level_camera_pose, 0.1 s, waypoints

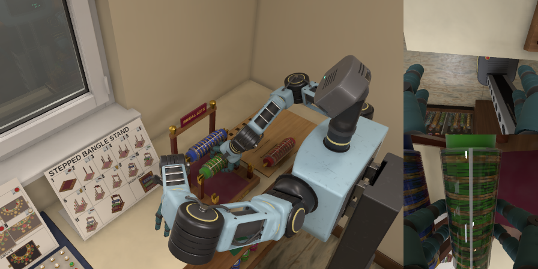R 75 1007 977, -36 87 34, 62 50 -60, 53, tips 19 -34 130, 19 35 131, -19 35 131, -19 -34 131. L -77 919 655, 0 100 0, 64 0 77, 112, tips 19 66 131, 19 -66 131, -19 -66 131, -19 66 131. Base. Camera 1174, 0 66 75, 100 0 0
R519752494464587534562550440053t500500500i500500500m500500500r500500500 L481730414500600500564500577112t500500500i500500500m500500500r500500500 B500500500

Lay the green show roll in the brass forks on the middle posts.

R519754494464587534562550440038t500518496i500467490m500467490r500532490
